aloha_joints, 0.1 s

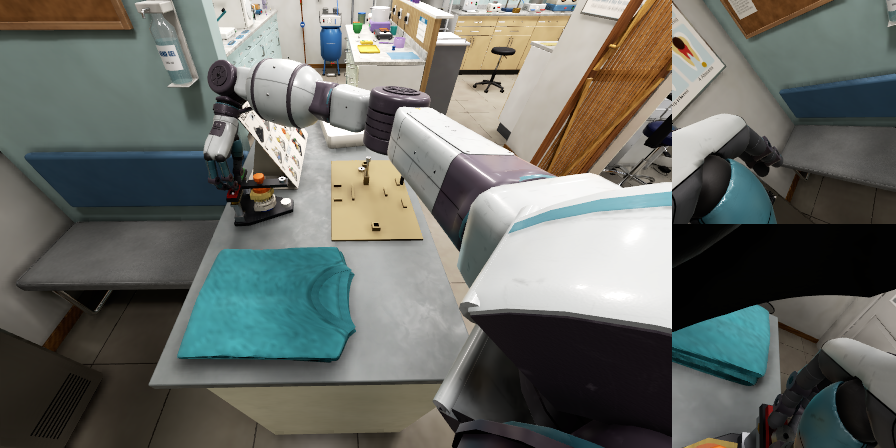R joints 102 43 -77 63 120 -95 -93, 787 -294 139, -2 4 -100, -42 91 4, 13, tips 22 41 153, 34 72 155, 9 76 154. L joints 106 39 -45 106 61 -111 49, 721 175 466, 1 0 -100, -100 0 -1, 119, tips 22 14 152, 30 -130 154, 6 -130 154. Torso joints 485. Base. Head -47 45. Camera 168 -59 571, 48 -51 -71, -73 -68 0
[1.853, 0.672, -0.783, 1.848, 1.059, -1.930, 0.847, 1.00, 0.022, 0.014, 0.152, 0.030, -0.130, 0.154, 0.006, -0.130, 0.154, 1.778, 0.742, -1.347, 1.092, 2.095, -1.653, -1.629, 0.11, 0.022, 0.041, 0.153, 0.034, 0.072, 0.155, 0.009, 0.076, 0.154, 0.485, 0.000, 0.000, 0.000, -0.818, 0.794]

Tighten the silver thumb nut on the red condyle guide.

[1.854, 0.671, -0.783, 1.849, 1.059, -1.931, 0.848, 1.00, 0.022, 0.014, 0.152, 0.030, -0.130, 0.154, 0.006, -0.130, 0.154, 1.767, 0.773, -1.336, 1.134, 2.095, -1.589, -1.544, 0.00, 0.023, 0.060, 0.147, 0.032, 0.062, 0.151, 0.008, 0.067, 0.150, 0.485, 0.000, 0.000, 0.000, -0.817, 0.793]
